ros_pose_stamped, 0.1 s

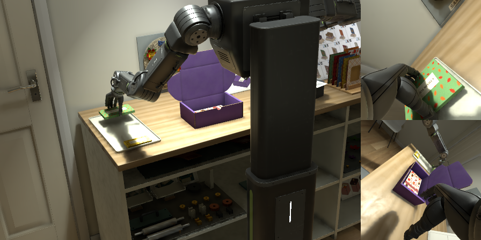R 449 -227 1002, 17 -3 -98, 16 99 0, 81, tips 13 -8 104, 18 86 105, 4 87 105, -11 87 102, -23 86 87. L 637 369 895, 3 14 -99, -99 -9 -4, 81, tips 12 12 103, 18 -87 105, 4 -86 105, -11 -86 102, -24 -81 89. Base. Camera -1139 696 1597, 87 -30 -40, -36 -93 -7
right_pose: {position: {x: 0.4490, y: -0.2273, z: 1.0020}, orientation: {x: 0.080, y: 0.993, z: -0.007, w: 0.087}}
right_gripper: {position: 0.0806}
right_thumb: {thumb_x: 0.0126, thumb_y: -0.0085, thumb_z: 0.1037}
right_index: {index_x: 0.0176, index_y: 0.0856, index_z: 0.1054}
right_middle: {middle_x: 0.0038, middle_y: 0.0870, middle_z: 0.1050}
right_ring: {ring_x: -0.0105, ring_y: 0.0874, ring_z: 0.1020}
right_little: {little_x: -0.0231, little_y: 0.0865, little_z: 0.0865}
left_pose: {position: {x: 0.6370, y: 0.3689, z: 0.8948}, orientation: {x: -0.739, y: 0.670, z: 0.037, w: 0.064}}
left_gripper: {position: 0.0806}
left_thumb: {thumb_x: 0.0123, thumb_y: 0.0116, thumb_z: 0.1028}
left_index: {index_x: 0.0176, index_y: -0.0874, index_z: 0.1047}
left_middle: {middle_x: 0.0036, middle_y: -0.0862, middle_z: 0.1050}
left_ring: {ring_x: -0.0105, ring_y: -0.0861, ring_z: 0.1023}
left_little: {little_x: -0.0235, little_y: -0.0808, little_z: 0.0895}
base: {forward: 0.0000, left: 0.0000, turn_left: 0.000}

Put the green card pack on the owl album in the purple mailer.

right_pose: {position: {x: 0.4487, y: -0.2274, z: 1.0021}, orientation: {x: 0.080, y: 0.993, z: -0.007, w: 0.087}}
right_thumb: {thumb_x: 0.0123, thumb_y: -0.0080, thumb_z: 0.1038}
right_index: {index_x: 0.0177, index_y: 0.0868, index_z: 0.1049}
right_middle: {middle_x: 0.0038, middle_y: 0.0871, middle_z: 0.1050}
right_ring: {ring_x: -0.0105, ring_y: 0.0875, ring_z: 0.1019}
right_little: {little_x: -0.0230, little_y: 0.0866, little_z: 0.0866}
left_pose: {position: {x: 0.6104, y: 0.3558, z: 0.9096}, orientation: {x: -0.724, y: 0.686, z: 0.032, w: 0.066}}
left_gripper: {position: 0.0715}
left_thumb: {thumb_x: 0.0112, thumb_y: -0.0133, thumb_z: 0.1069}
left_index: {index_x: 0.0177, index_y: -0.0739, index_z: 0.1076}
left_middle: {middle_x: 0.0037, middle_y: -0.0773, middle_z: 0.1053}
left_ring: {ring_x: -0.0103, ring_y: -0.0832, ring_z: 0.1029}
left_little: {little_x: -0.0236, little_y: -0.0808, little_z: 0.0895}
base: {forward: 0.0002, left: 0.0002, turn_left: 0.000}
